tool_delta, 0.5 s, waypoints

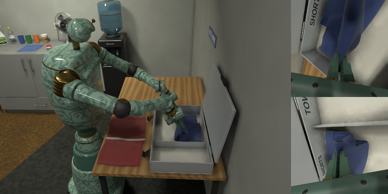R 177 877 1092, 50 86 -1, -86 50 -5, 4. L 162 879 1288, 51 86 0, -86 51 -6, 7. Base. Camera 997, -2 52 86, 100 5 0

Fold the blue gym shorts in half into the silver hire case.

R498516502497500501502 L499514503497500501498 B500500499
